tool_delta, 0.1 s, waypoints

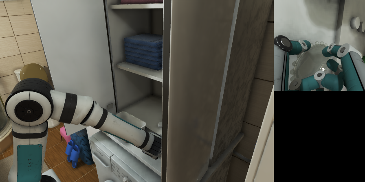R 74 642 687, 17 70 69, 97 -23 -1, 52, tips 0 -38 146, 22 -7 146, 13 19 147, -23 34 147, 20 7 93. Camera 660, -2 44 90, 100 5 0

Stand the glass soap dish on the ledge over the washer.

R493497503500500500486t500511497i501500500m500500500r507484495l500500501
